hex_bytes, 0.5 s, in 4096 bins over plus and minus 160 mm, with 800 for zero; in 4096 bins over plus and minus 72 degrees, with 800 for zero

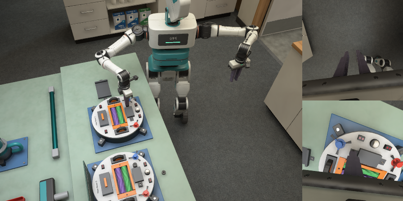R -173 1325 1083, 0 100 0, 46 0 -89, 0. L 550 1232 1215, 0 100 0, -93 0 -36, 25. Base. Camera 1440, -1 77 64, 100 1 0

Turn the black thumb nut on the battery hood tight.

8067E47728027FE74BC5F800800800800800800CDA800800800
